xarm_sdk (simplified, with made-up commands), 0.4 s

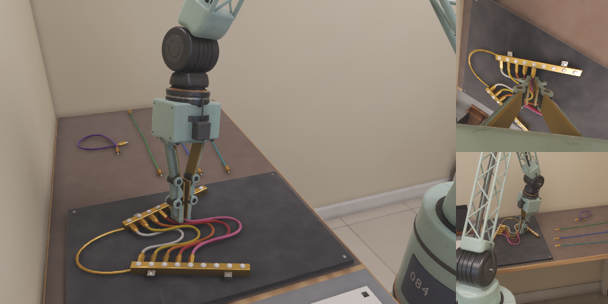R 617 -262 39, 15 22 -96, -91 -35 -22, 6. Base. Camera 751 384 547, -31 -82 -48, -94 34 2
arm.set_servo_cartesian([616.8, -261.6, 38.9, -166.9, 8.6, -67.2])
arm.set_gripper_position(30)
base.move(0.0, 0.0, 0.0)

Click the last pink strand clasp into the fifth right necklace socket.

arm.set_servo_cartesian([620.3, -271.9, 38.2, -167.0, 8.8, -67.2])
arm.set_gripper_position(0)
base.move(0.0, 0.3, 0.1)
